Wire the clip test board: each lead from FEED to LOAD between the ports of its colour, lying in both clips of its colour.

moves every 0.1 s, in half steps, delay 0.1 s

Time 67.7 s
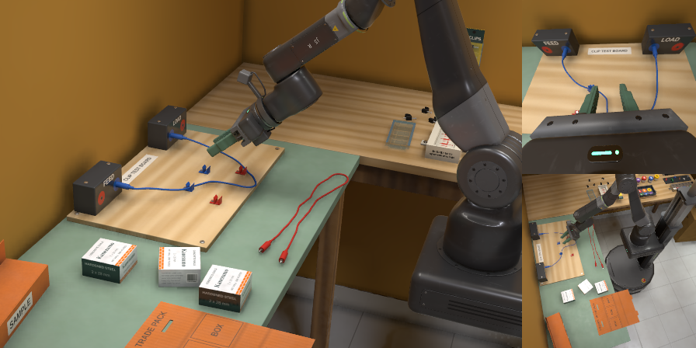C527 R487698664429566524533502594039e570578625

R516502509498532499500e504498501
R513500511497526497500e502500501
R510500508497524497500e497500495
R512502508497528497500
R521508513493540496500
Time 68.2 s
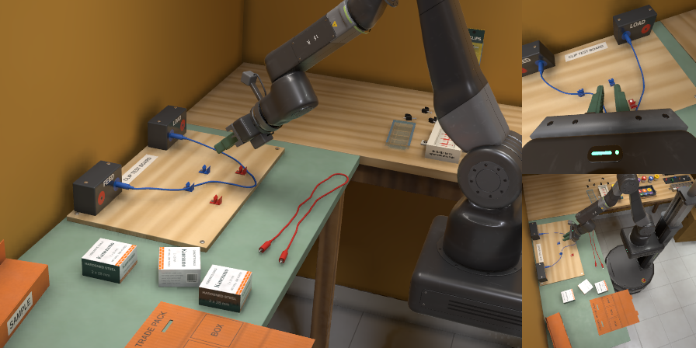C527 R490699667440569541559503581019e570578624

R528510517492552493500
R531514521490556491500
R533518521489556490500
R537522522487556489500
R535522522489550490500
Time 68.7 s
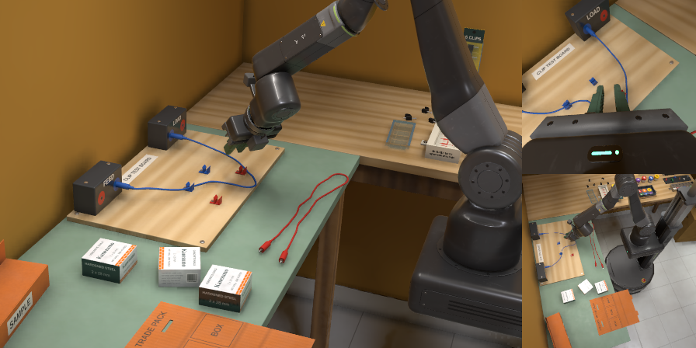C527 R497703672470577557590503543019e566580625

R529522520492534493500
R523516514495518496500
R513506506
R506500502501502498500
hold
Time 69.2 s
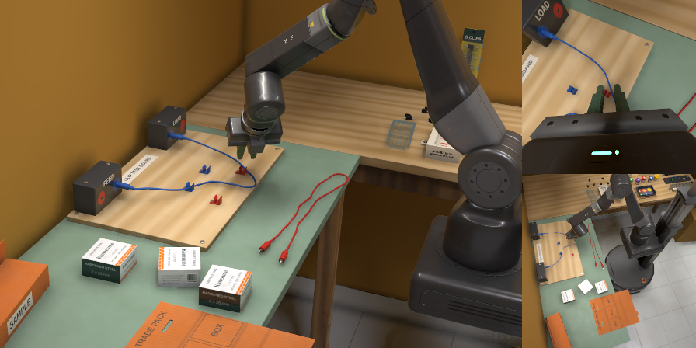C527 R503707676487581557598500522019e563583628

R500500500500500500500
R499502502
R496510513500496500500
R494520525500494500500
R493532527
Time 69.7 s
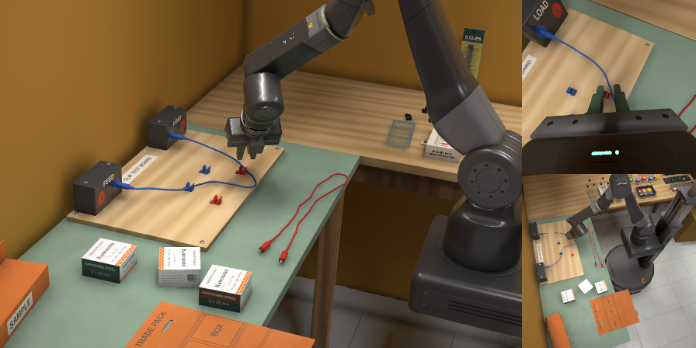C527 R502709678486581557597500524019e561585630

R495534522
R498526512
R501516504
hold
hold
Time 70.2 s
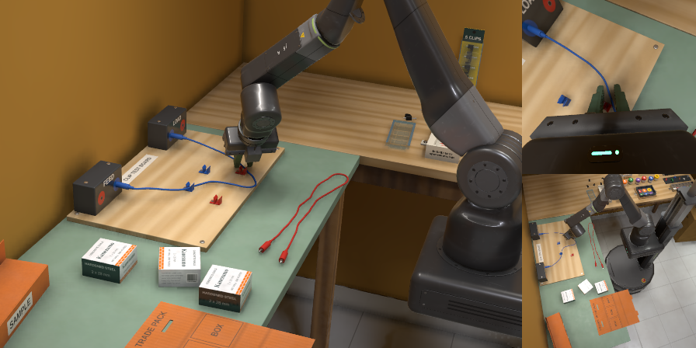C527 R501716682486581557597500524019e557589634

R503498499500500500482
hold
hold
R501500498
hold
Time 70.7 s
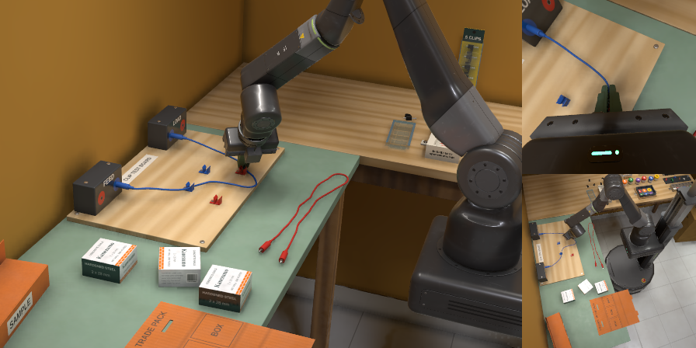C527 R501716682486581557597500524002e557589634

hold
R499480497
R495460496500502500500
R487452489500514500500
R478460484500528500500
R467478479502538501500
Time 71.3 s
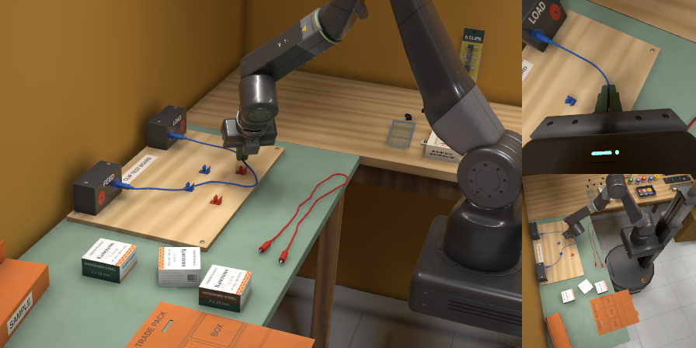C527 R499709681490581557598500518002e559586630

R460492474502544501500
R457500471500548500500
R457504471500548500500
R457508471502544501500
R457510471502540501500
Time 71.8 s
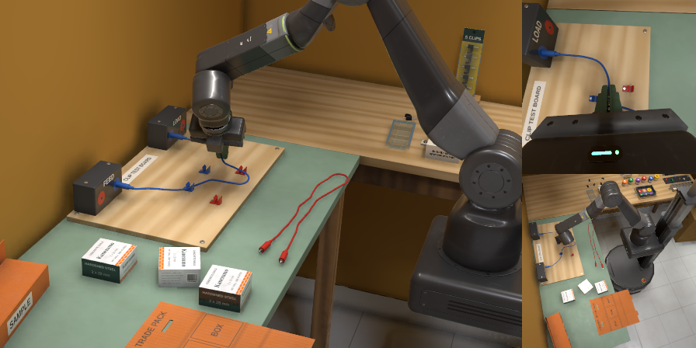C527 R488708674514581557597500476002e545597628

R464512476500530500500
R471512480499518502500
R484506491499508502500
hold
hold
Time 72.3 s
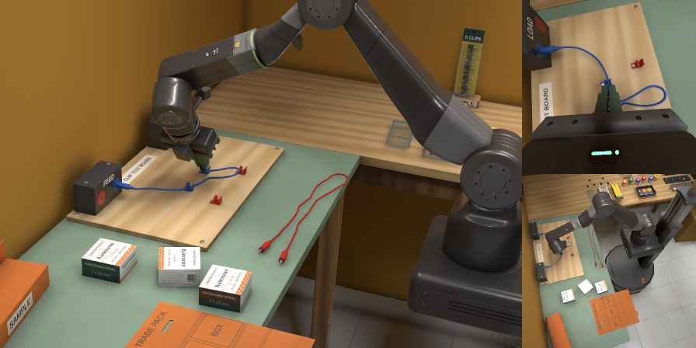C527 R480711669525581553590500457002e538604627

hold
hold
hold
hold
R502498501
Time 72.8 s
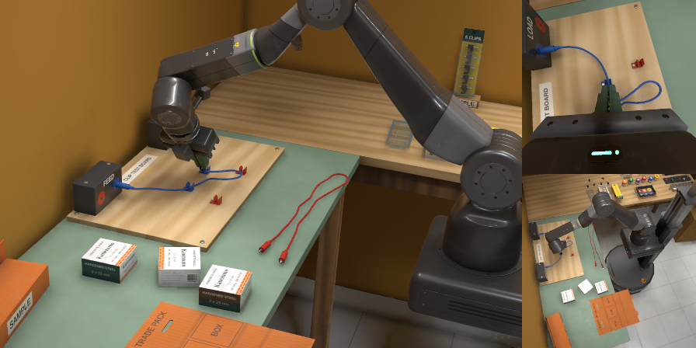C527 R480711669525581553591500458002e538604627

hold
hold
hold
hold
R503502499497498501500
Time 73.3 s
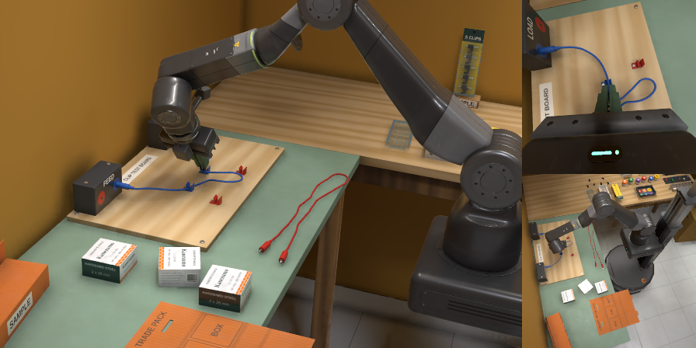C527 R480711669525581553591500458002e538604627

R503506499493496502500
R502508501490494505500
R502508501490492505500
R502510501492494504500
R503514499
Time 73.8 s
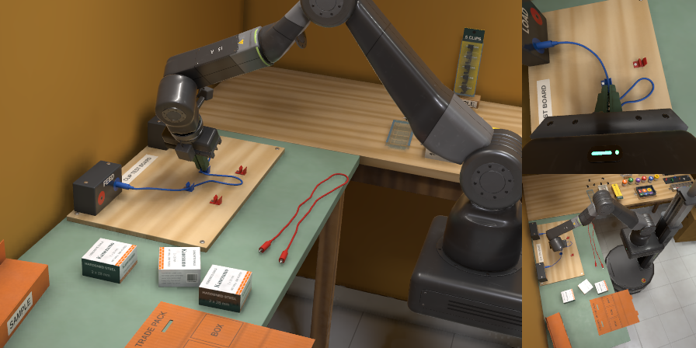C527 R480713669520585549593500462002e540603629

R501512498497506501500
R499508497497512501500
R500506500497516501500
R500506500497520503500
R500504500497518503500
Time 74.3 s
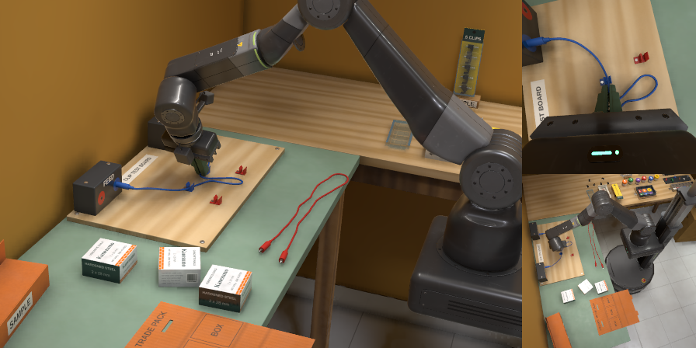C527 R480716669523586545589500454002e538606631

R501504498497512501500
R503502499498506499500
hold
hold
hold
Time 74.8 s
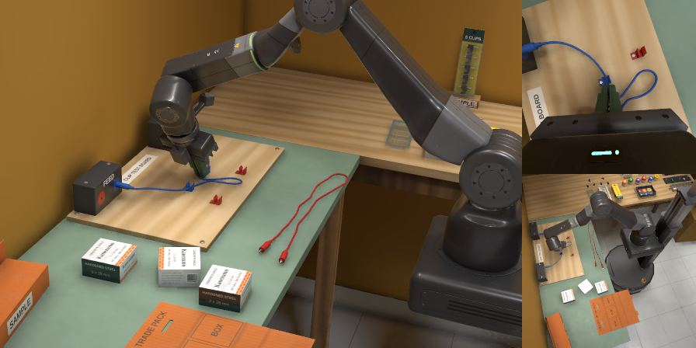C527 R480717669526587541585500447002e537607632

R500498500500500500536
hold
hold
hold
hold
R503498499
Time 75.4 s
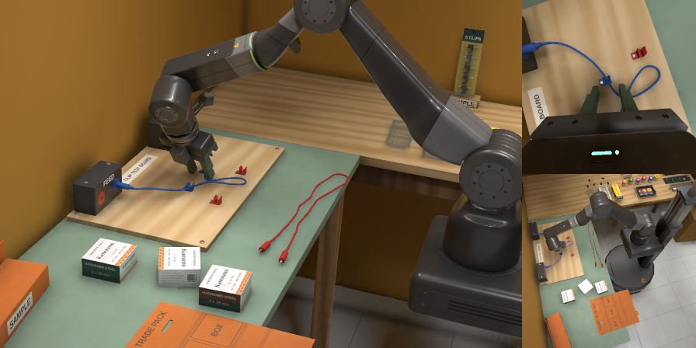C527 R480717669526587541585500447038e537607632

R506498502
R510496509
R510482514
R507458511
R508444501503490503500
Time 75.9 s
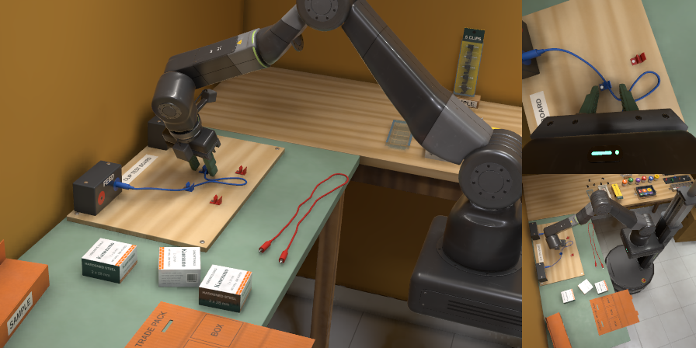C527 R481712672526587541585500447038e539604632

R512442489509472505500
R516450476513456504500
R519462462514446502500
R521472456515440501500
R521476454515438501500
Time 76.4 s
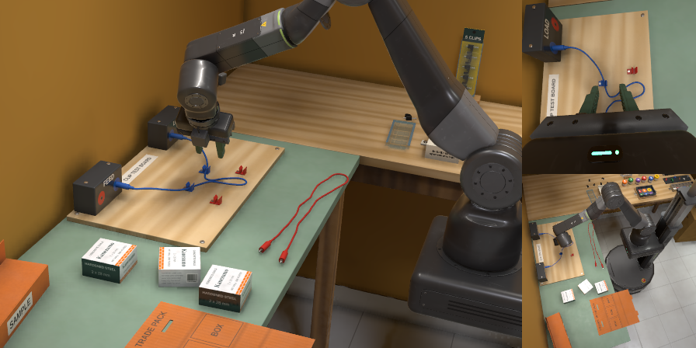C527 R485701665503583556599506486038e552589622

R521480456513438500500
R517482461513438500500
R514486464510438501500
R516488465510438501500
R516490465510440501500
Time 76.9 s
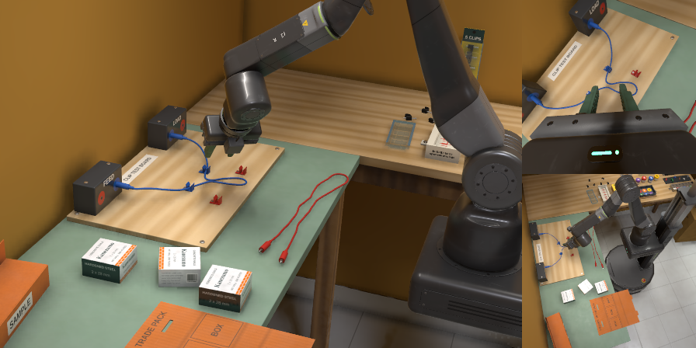C527 R489697654468576557590505543038e566578615

R516492465510438501500
R516494465511438499500
R518494464510438501500
R517498459510438501500
R520500458508438501500
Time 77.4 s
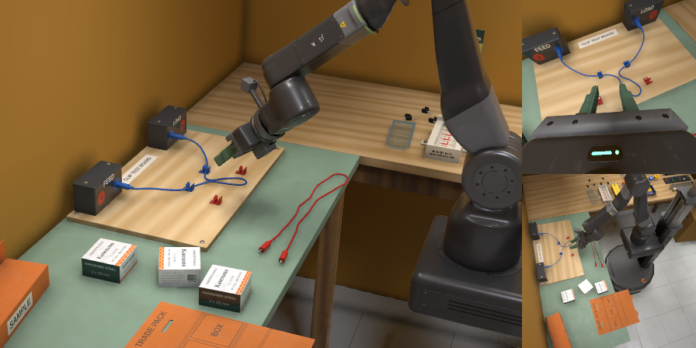C527 R493696644440571537551499586038e577573613

R517500461508442502500
R517502466506448502500
R518504464504452501488
R519506460504448501500
R522510457504442501500
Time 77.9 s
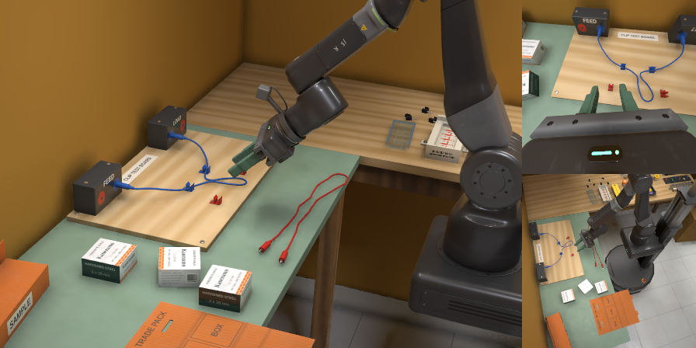C527 R498696634427569507503494600038e581572615

R526512454501438503500
R527512450499436504500
R528514446497436503500
R528518446497438503500
R531520445495438503500
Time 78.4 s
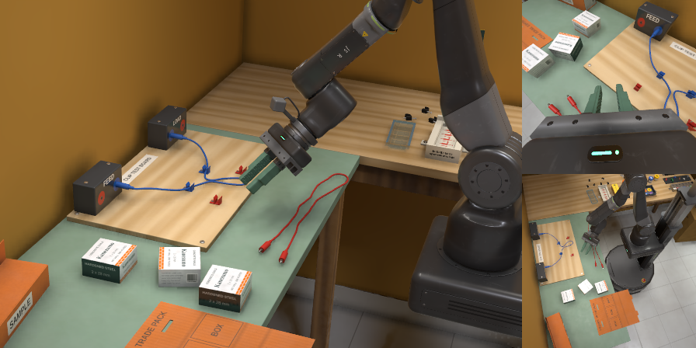C527 R505700620434566465448493585026e576574621

R532524441491438501500
R534528440490438499500
R535530438488440498500
R530526447490458499500
R524522459494478498500
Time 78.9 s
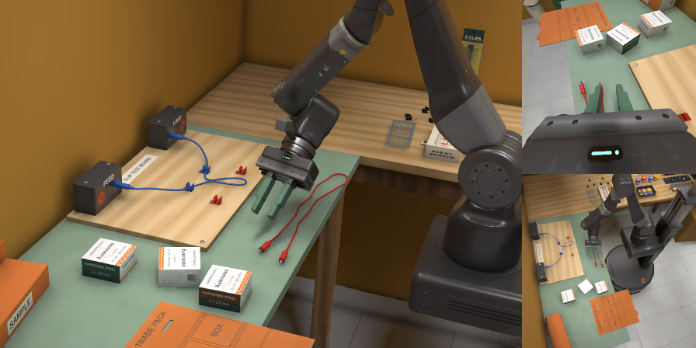C527 R513708605461561431412499548026e563583626

R514512475
hold
R503498499
hold
R503500499
R498510493
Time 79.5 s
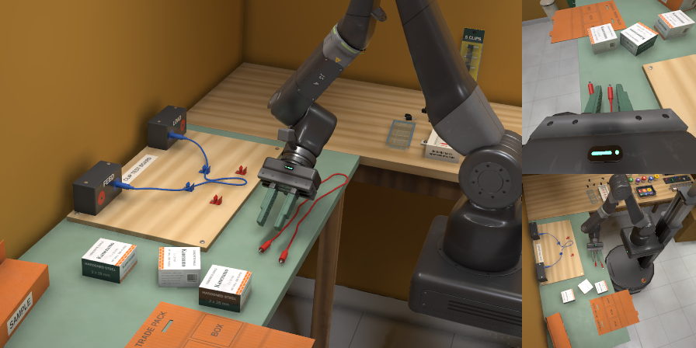C527 R515709602464561429411500545026e561584626

R495524488
R494534487
R495536490497502501500
R498530493
R501520498500500500500
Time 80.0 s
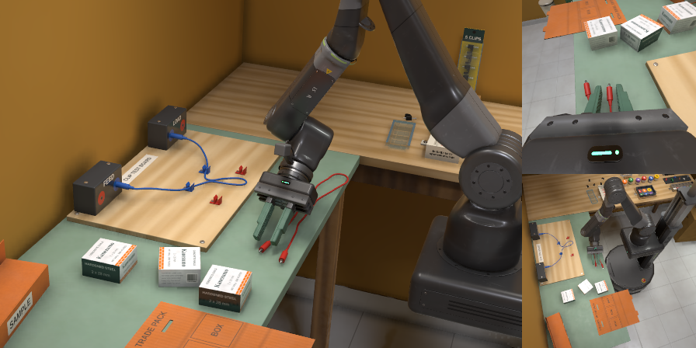C527 R514717599463560429411501546026e553590628

R501510498
hold
hold
R502500501500500500474
hold
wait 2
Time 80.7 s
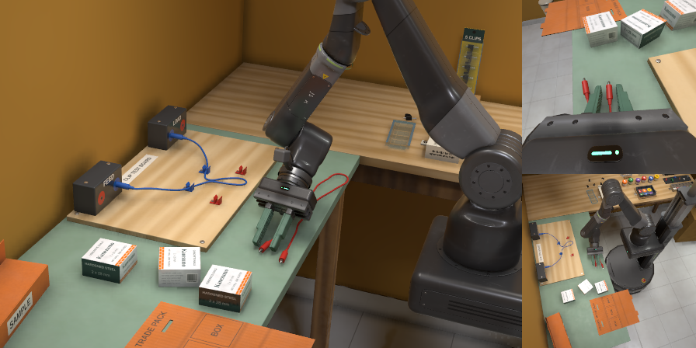C527 R513719599464560429411500546016e552591629

hold
hold
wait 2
R498478499
R493452502
R487428508502506501500
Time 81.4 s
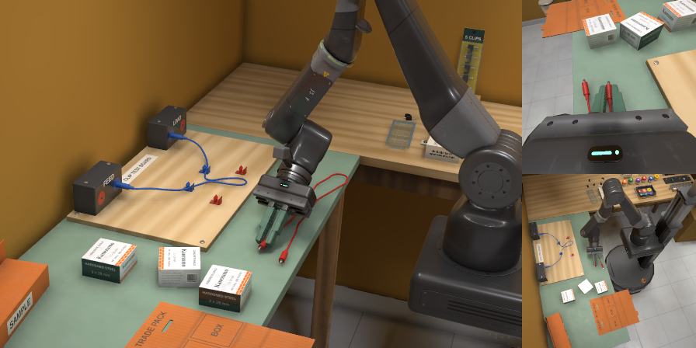C527 R513714600464561429411501546010e555587627

R477420518500512500500
R465430535499518502500
R455452553499522502500
R447470567500526500500
R439482577500530500500
